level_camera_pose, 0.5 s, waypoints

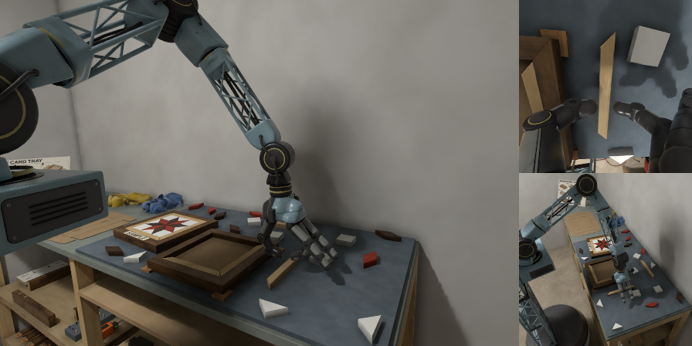R 59 370 750, 5 100 -3, 84 -6 -53, 23, tips 0 -25 158, 30 125 157, 0 22 160, -30 124 157. Base. Camera 420, -1 17 98, 100 4 0
R515592437505600497584494447023t500500500i500500500m500500500r500500500 B500500500

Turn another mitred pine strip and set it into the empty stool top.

R515598437505600497584494447013t500505500m500495500
